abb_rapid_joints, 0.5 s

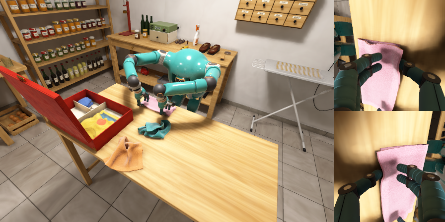R joints 125 45 -85 67 120 -104 -131, 531 -99 37, -42 -1 -91, -91 -3 42, 28, tips 0 -23 145, 12 22 146, -12 22 147. L joints 126 44 -87 69 -58 100 55, 523 78 35, -42 -1 -91, 91 3 -42, 28, tips 0 23 145, 12 -22 146, -12 -22 147. Torso joints 329. Base. Camera 1261 485 714, -68 -37 -63, -51 86 5
T_ROB_R: MoveAbsJ [124.8,45.3,-85.2,67.4,119.7,-103.6,-131.2], vmax, fine, tool0;
T_ROB_R: g_MoveTo 27.9;
T_ROB_R: Set_thumb [0.0,-23.3,145.4];
T_ROB_R: Set_index [11.5,21.8,146.3];
T_ROB_R: Set_middle [-11.5,21.6,146.6];
T_ROB_L: MoveAbsJ [126.1,44.2,-87.2,69.0,-57.6,100.3,54.5], vmax, fine, tool0;
T_ROB_L: g_MoveTo 28.0;
T_ROB_L: Set_thumb [0.0,23.2,145.3];
T_ROB_L: Set_index [11.5,-21.7,146.2];
T_ROB_L: Set_middle [-11.5,-22.1,146.6];
Set_torso [329.2];
Set_base [0.0,0.0,0.0];

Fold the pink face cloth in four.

T_ROB_R: MoveAbsJ [125.6,47.4,-84.6,71.5,117.7,-100.9,-129.5], vmax, fine, tool0;
T_ROB_R: g_MoveTo 26.5;
T_ROB_R: Set_thumb [0.0,-22.3,145.4];
T_ROB_R: Set_index [11.5,21.2,146.2];
T_ROB_R: Set_middle [-11.5,21.6,146.3];
T_ROB_L: MoveAbsJ [127.3,46.1,-86.9,73.0,-59.8,97.4,56.2], vmax, fine, tool0;
T_ROB_L: g_MoveTo 26.2;
T_ROB_L: Set_thumb [0.0,22.9,145.2];
T_ROB_L: Set_index [11.5,-20.7,146.4];
T_ROB_L: Set_middle [-11.5,-21.9,146.3];
